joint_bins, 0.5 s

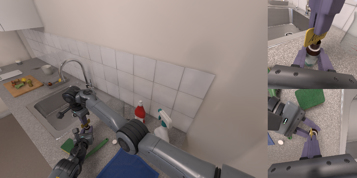R joints 73 -4 5 26 -32 -101 115, 720 -176 136, 0 0 -100, 99 15 0, 1. L joints 78 -7 -125 47 7 -17 -69, 724 -181 54, 74 -58 -34, -62 -78 0, 34. Torso joints 456. Base. Camera 219 -64 694, 54 -59 -60, -74 -67 0

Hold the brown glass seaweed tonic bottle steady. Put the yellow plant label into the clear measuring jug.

128 128 128 128 128 128 128 0 128 128 128 128 128 128 128 0 128 128 128 128
